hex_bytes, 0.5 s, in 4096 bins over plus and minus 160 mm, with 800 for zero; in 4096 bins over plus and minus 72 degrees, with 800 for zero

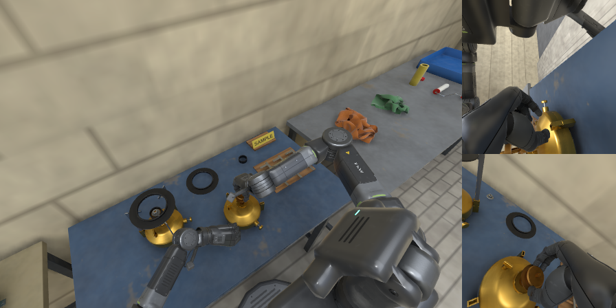R 5 772 477, -1 100 -1, -46 0 89, 34, tips 14 21 124, 24 70 125, 6 69 125, -10 43 56, -22 42 51. L -37 846 355, 28 71 65, -94 6 33, 15, tips 15 -26 125, 15 -68 125, 7 -43 74, -10 -40 66, -22 -39 60. Base. Camera 939, -4 74 67, 100 5 0

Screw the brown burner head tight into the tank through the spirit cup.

8047F88007FE7FD965CDF81A807800800800800800800800800800800800800800800800800800800800D84800800800800800800800800800800800800800800800800800800
